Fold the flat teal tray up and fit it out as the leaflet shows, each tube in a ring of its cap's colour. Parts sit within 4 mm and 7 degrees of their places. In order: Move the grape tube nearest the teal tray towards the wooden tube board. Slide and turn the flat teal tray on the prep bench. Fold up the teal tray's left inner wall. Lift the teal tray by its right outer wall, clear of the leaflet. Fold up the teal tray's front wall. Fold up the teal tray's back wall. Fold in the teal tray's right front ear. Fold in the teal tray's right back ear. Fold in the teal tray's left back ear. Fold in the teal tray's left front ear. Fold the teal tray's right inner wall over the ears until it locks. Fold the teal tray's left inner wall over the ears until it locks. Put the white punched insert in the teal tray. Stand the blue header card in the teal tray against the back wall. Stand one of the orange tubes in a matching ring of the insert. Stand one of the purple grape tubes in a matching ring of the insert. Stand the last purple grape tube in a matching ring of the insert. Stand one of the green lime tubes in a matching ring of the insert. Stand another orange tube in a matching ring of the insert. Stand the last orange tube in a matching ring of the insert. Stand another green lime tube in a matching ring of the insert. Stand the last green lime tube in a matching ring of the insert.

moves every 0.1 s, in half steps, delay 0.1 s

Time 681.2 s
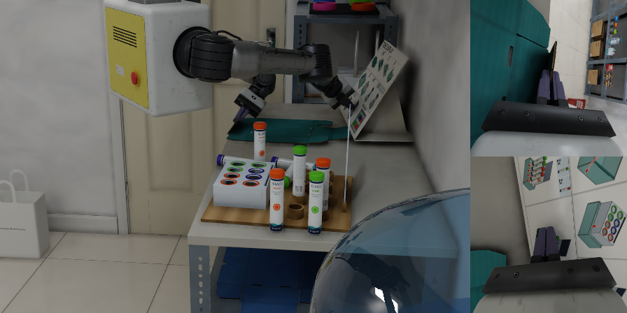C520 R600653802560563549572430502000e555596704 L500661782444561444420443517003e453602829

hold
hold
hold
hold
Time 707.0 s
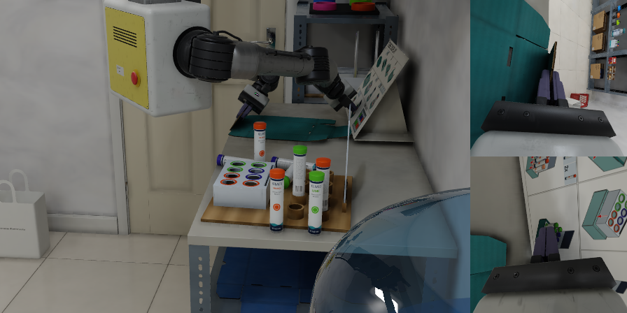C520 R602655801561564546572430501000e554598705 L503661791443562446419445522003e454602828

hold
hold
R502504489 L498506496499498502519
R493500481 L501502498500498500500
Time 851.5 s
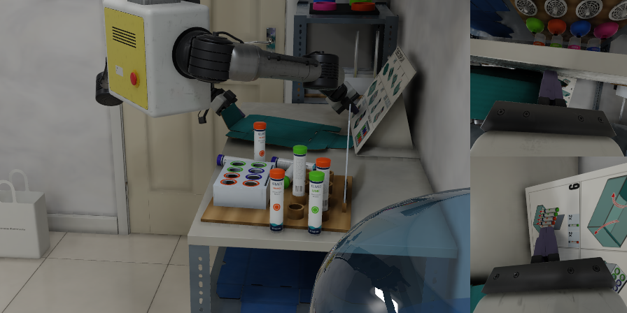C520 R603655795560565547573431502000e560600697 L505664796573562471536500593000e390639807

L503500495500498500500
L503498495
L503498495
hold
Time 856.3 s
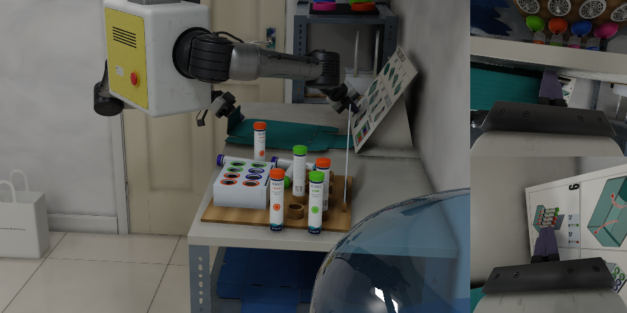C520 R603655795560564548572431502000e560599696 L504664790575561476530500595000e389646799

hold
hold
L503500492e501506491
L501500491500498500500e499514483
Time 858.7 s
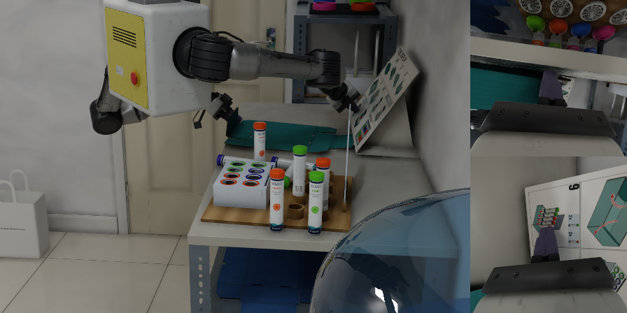C520 R603654794560564547572431502000e561598696 L502664786576561480525500597000e389657783

hold
hold
hold
hold
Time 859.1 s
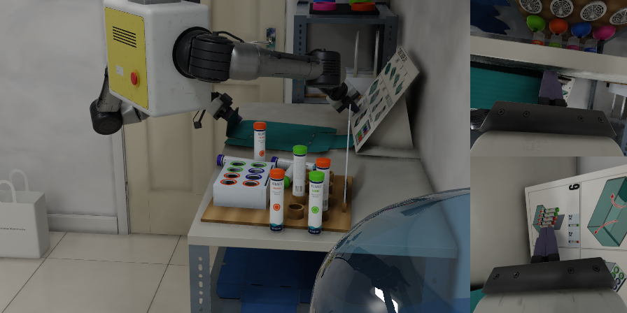C520 R603654794560564547572431502000e561598696 L502664786576561480525500597000e389657783

hold
hold
hold
L499500490499500502500e499506490
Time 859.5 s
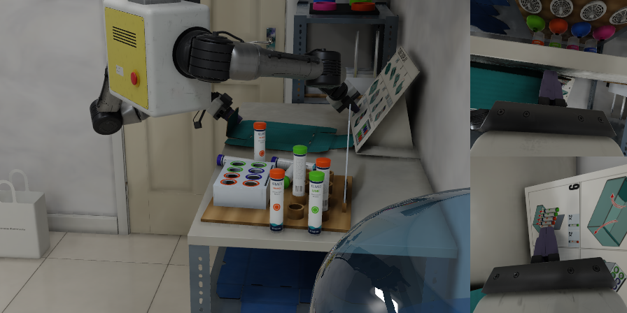C520 R603654794560565547572431502000e561598696 L502664786577561481525500597000e389657783

R525510487 L499502490e502512478
R525508487 L500502488e502514473
L498502487500500500500e503512476
R525508487 L498502487
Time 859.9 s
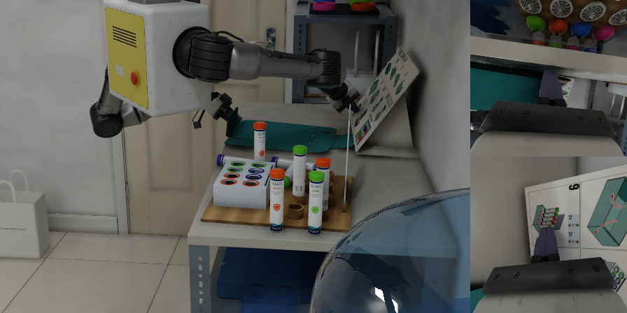C520 R603654794560564547572431502000e561598696 L502664785576562481524500597000e390659778

L498500487
L498500487497500501500
L500500488497498501500
L500500488
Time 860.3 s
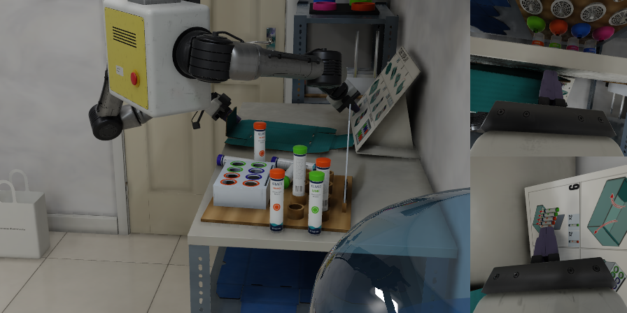C520 R603654794560565547572431502000e561598695 L501664784577562482523500597000e390660776

L500500486
L498502487500500500500e499506483
L498502487e501510475
L500502486497500501500e505512473
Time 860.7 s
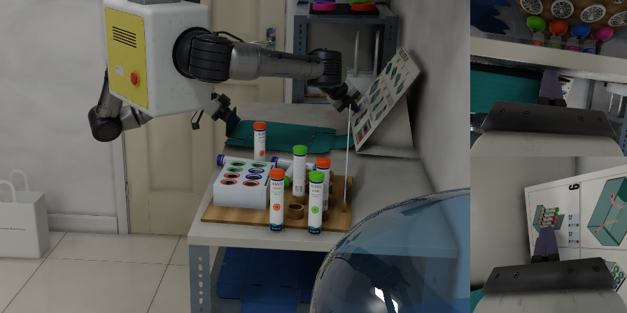C520 R603654793560565547572431502000e561598695 L500664783577562484521499598000e390661773

L502500485e504512474
L502500485498500499500
L502500485
L502500485500500500500
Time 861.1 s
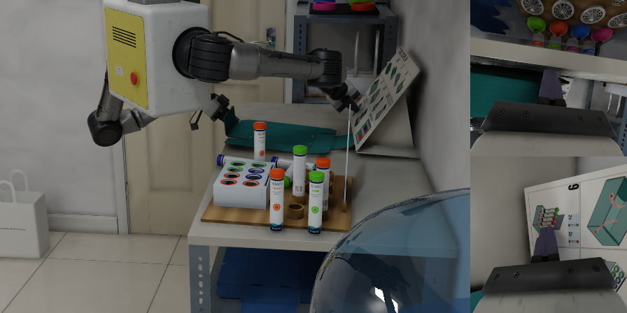C520 R603654793561565546572431502000e562598695 L500664782577561484520500598000e390663769

L502502485
L504502486
hold
hold
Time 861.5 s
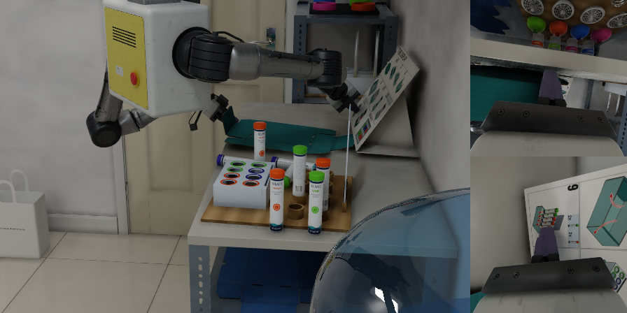C520 R603654793561565546572431502000e562598695 L499664781577562485520499598000e390663768

hold
hold
hold
hold
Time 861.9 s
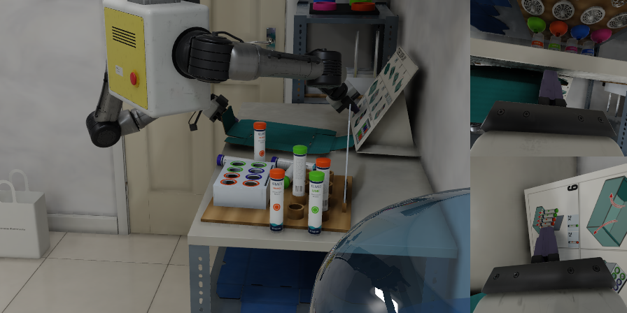C520 R603654793560565546573431502000e562598695 L499664781577562485520499598000e390663768

hold
L509500494498500499500
hold
hold
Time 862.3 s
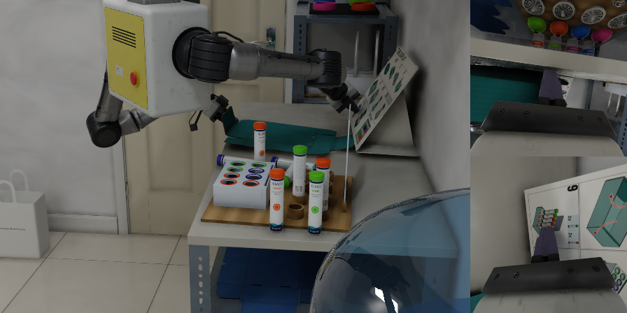C520 R603654793560565546573431502000e562598695 L499664781577562485520500598000e390663768

R528506494 L505500491
R527506491 L504500490500500500500
R525506490 L500500488e501506484
R526506488 L503502488e507510474
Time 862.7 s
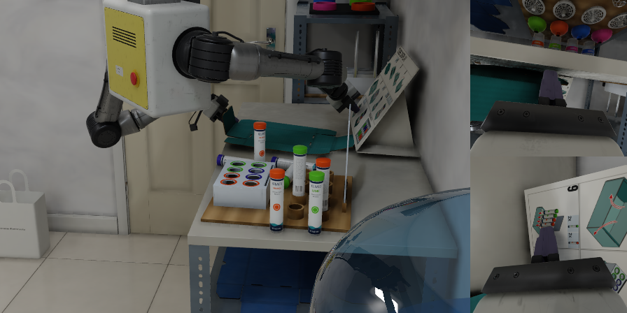C520 R603654793560565547573431502000e562598695 L499664780577562485519499598000e390664766

R526506488 L503500488498500499500e506510471
R526506488 L501500487e505508473
R526506488 L503500488500500500500
L503500488500500500500
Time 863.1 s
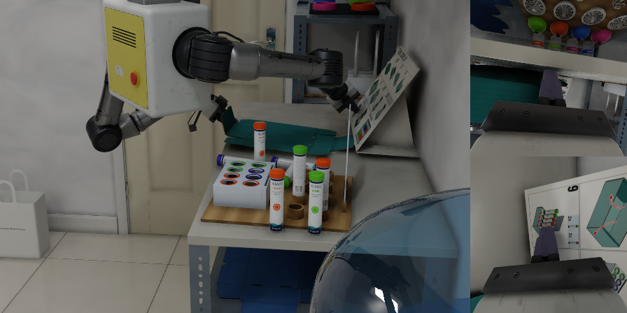C520 R603654793560565547573431502000e563598694 L499664779578562486518500598000e391666761

L503500488
L503500488498500499500
L503500488
L504500493500498500500
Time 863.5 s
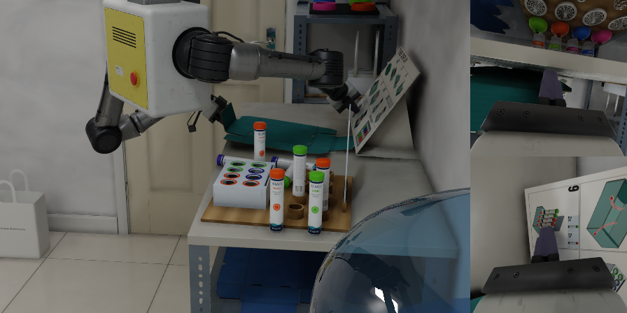C520 R603654792560565547573431502000e562598694 L498664777578562486517500598000e391666759

L506500494
L504500493
L503498495500498500500
L506498494
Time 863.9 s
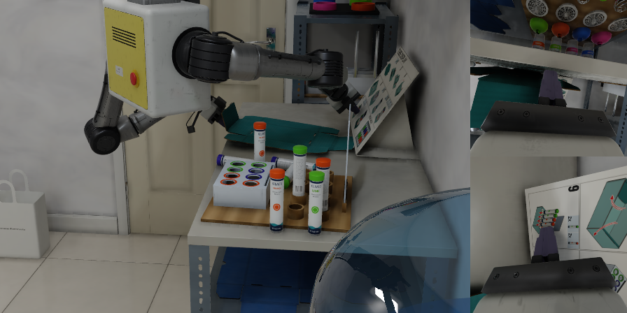C520 R603654792560565547573431502000e562598694 L497664776577562487516500599000e390666758

L506500494e502504485
L506500494e505506477
L507500497501498498500
hold
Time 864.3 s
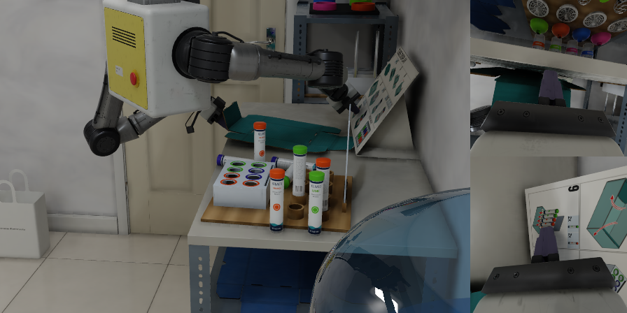C520 R603654792560565547573432502000e562598694 L497664775578562488515500599000e391667754

hold
L506498499
hold
hold
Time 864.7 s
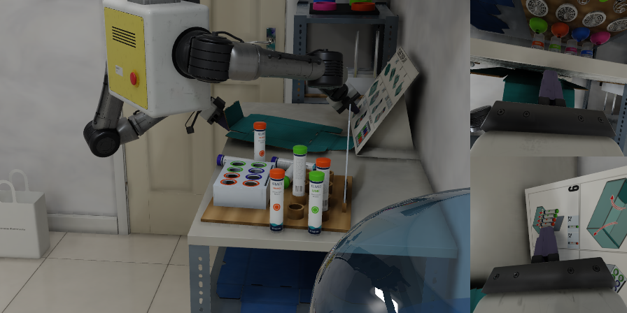C520 R603654792560565547573432502000e562598694 L497664775578562489515500599000e391667754

hold
hold
hold
hold
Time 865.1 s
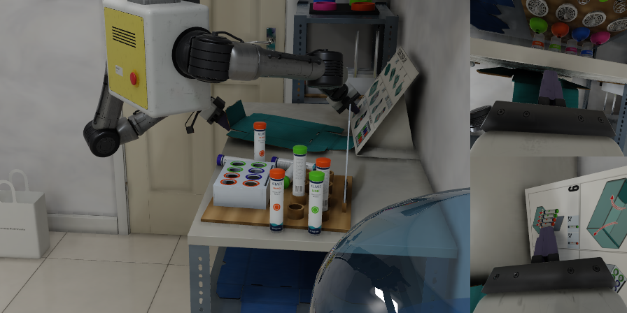C520 R603654792560565547573432502000e562598694 L497664775578562489515500599000e391667754

hold
hold
R513500494 L487496502
R500500496 L469492509498502499500
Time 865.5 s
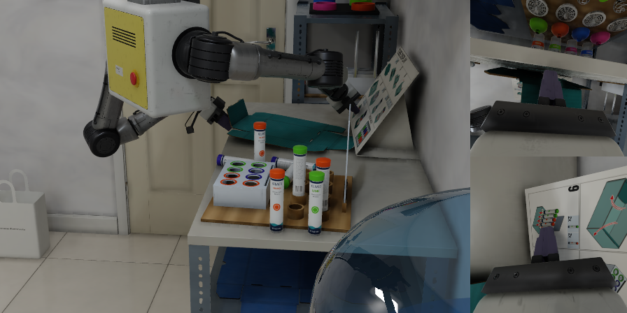C520 R603654792560565547573431502000e562598694 L497664775578562489515500599000e389666754

R490500486 L466486524498508496500
R483500475 L477480540494516494500
R486498461 L497474554492524490500
R493498451 L514468565491530488500
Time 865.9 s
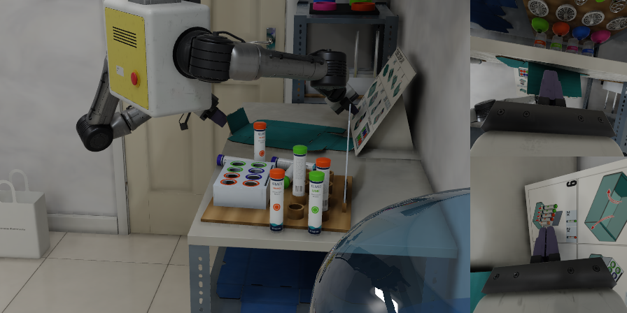C520 R600654788561564546572431502000e566597688 L491660781578559480523502597000e383661766

R505502458 L522466568490532486500
R516504474 L522466563490532486500
R521506489 L526470556491532488500
R521504497 L535476545491530488500
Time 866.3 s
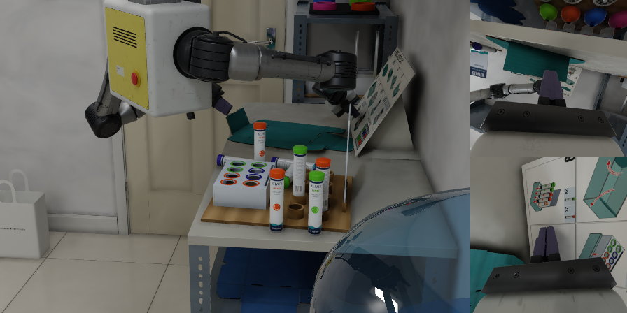C520 R602654781561564546572431502000e569597682 L495653795576549458546505589000e391656785

R518504504 L545482530490530486500
R520504513 L552488518490532486500
R520504522 L560492514490532486500
R520504522e487500525 L564492514490530486500
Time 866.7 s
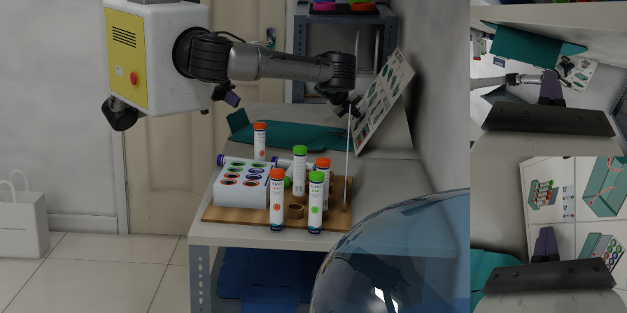C520 R602655782561565546572431502000e568597685 L504650801568538437566506575000e407656794

R520504522 L565492509490530486500
R521504520 L566494508490532486500
R521504520 L565494509492532486500
R521504520 L562492510492530486500
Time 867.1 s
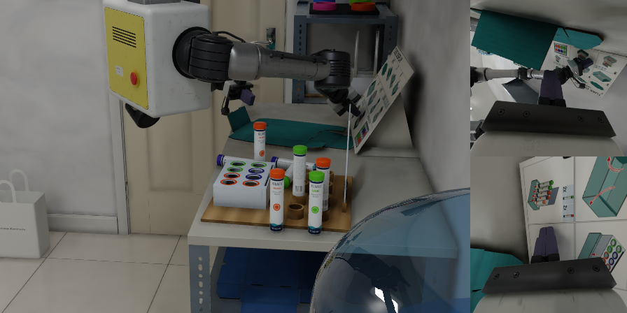C520 R603655787561565546572431502000e565597690 L517649804554526420582504557000e428654800

R521504520 L554494508493526489500
R521504520 L543496506494520491500
R519504519 L526496504496510495500
R520504517 L511498502
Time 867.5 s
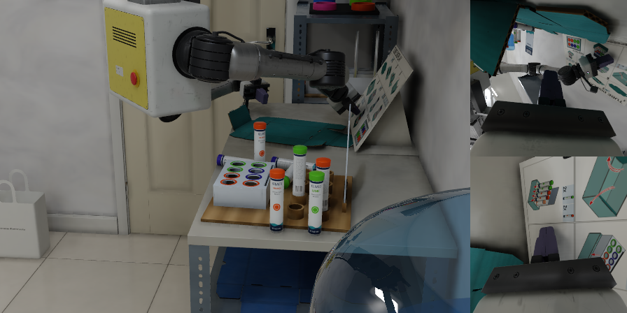C520 R603655791561565546572431502000e562598694 L527648805540517410591500541000e442650802

R518504509
R518504502
L506498501500500500500
hold
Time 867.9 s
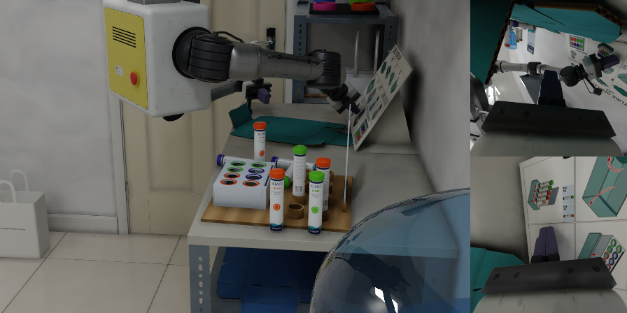C520 R603655793561565546572431502000e561598696 L527648805540517410591500541000e442650802

L504498500
hold
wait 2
L505498503
hold
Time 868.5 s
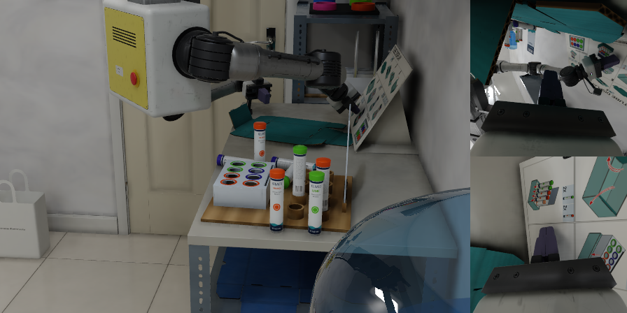C520 R603655793561565546572431502000e561598696 L527648805540517410591500541000e442650802

L505500503
hold
hold
L504498500
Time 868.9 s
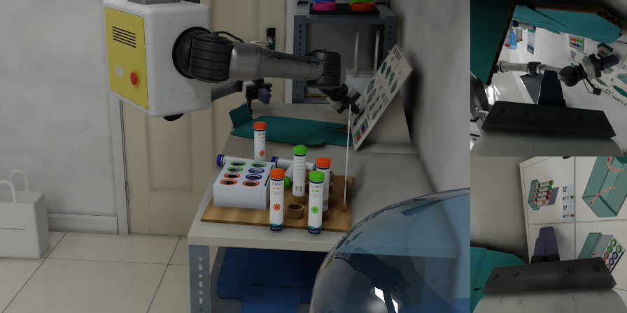C520 R603655793561565546572431502000e561598696 L528648805540517410591500541000e442650802

hold
hold
hold
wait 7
L504508509500506500500
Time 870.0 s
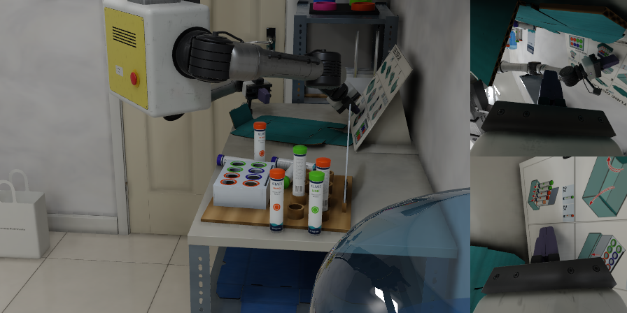C520 R603655793561565546572431502000e561599696 L527648806540517410591500541000e442650802

L503518518500512500500
L505526515e510482518
L505532503
L501536498
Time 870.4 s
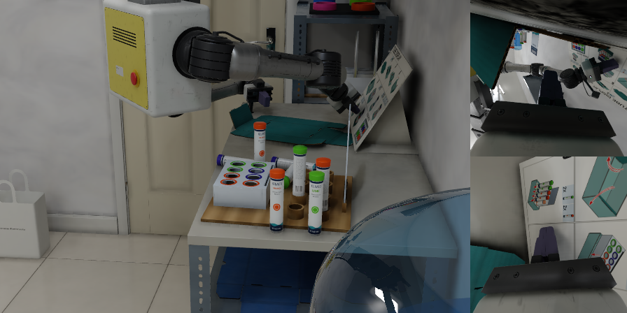C520 R603655793561565546572431502000e561599696 L527653808535517408593500536000e444647804

L500534496
L499522490
L497510486
L496502483
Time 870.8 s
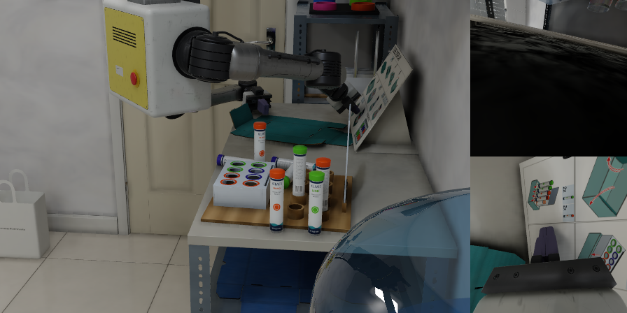C520 R603655793561565546572431502000e561599696 L526658806535517408593500536000e443649803

L495498481
L495498481
L495498481
L495500481
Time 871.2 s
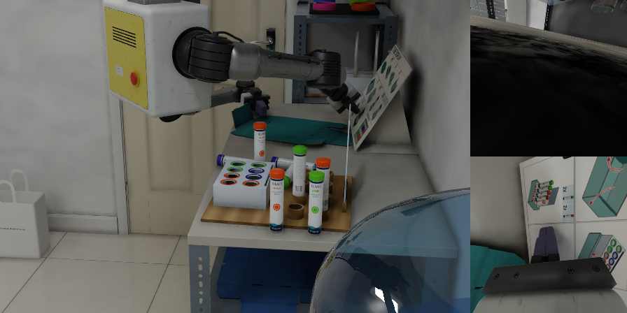C520 R603655793561565546572431502000e561599696 L524658802535517408593500536000e439651801

L495500481
hold
L503498495
hold
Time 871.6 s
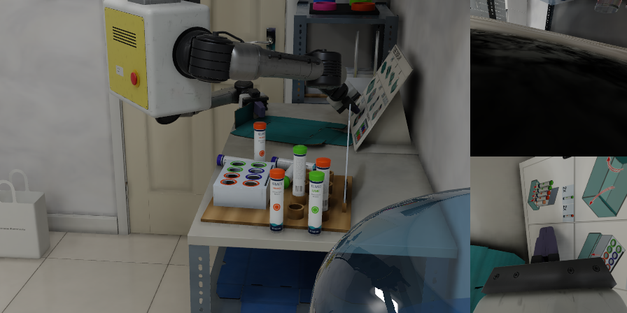C520 R603655793561565546572431502000e561598696 L523658800535517408593500536000e437652800

hold
hold
hold
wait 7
R518504497 L498500492500496500500
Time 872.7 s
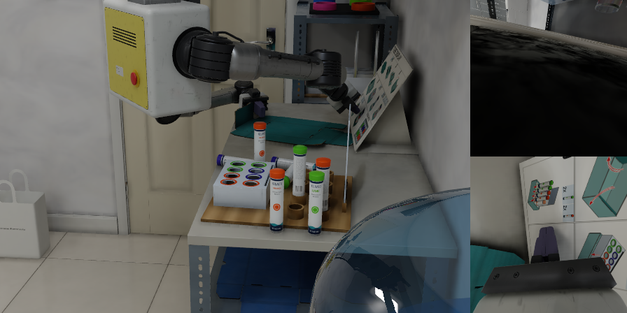C520 R603655793561565546572431502000e561598696 L523658800535517408594500535000e437652800

R519504495 L493500484500494500500
L489502479500494500500
R520506494 L489502477502492501500
R523506493 L489502477502492501500
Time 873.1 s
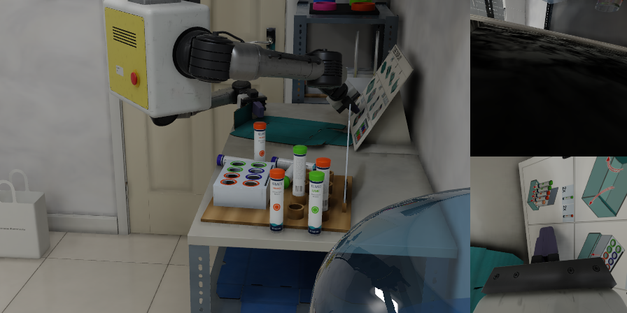C520 R603654793560565546573431502000e562598695 L521658797538517409592500538000e433654798

R525508494 L490504475500492500500
L490504475500490500500
L491504473501490503500
R526510495 L491504473501490503500
